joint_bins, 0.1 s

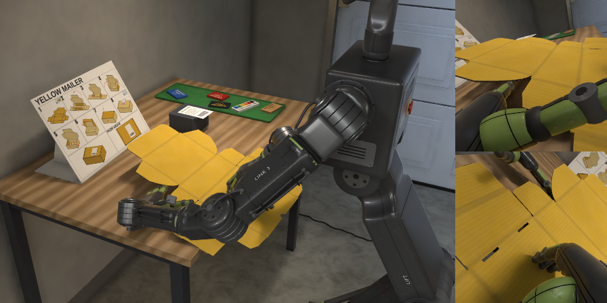R joints 16 11 -64 119 -9 -96 52, 314 33 826, -5 -1 -100, 98 20 -5, 96, tips 74 -28 99, 21 106 124, 3 105 125, -13 107 122, -28 104 102. L joints 38 35 -46 55 115 -64 -67, 501 185 789, -19 -45 -87, -54 79 -29, 96, tips 122 -2 32, 27 -148 92, 4 -153 102, -18 -145 97, -39 -125 84. Torso joints 463. Base. Camera -176 1158 1655, 39 -78 -48, -89 -45 1

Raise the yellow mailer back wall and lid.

128 129 128 128 128 129 128 255 129 128 127 128 128 128 128 128 128 128 128 128 128 128 128 128 128 128 128 128 128 128 255 128 128 128 127 128 129 128 128 128 128 128 128 128 128 128 128 128 128 128
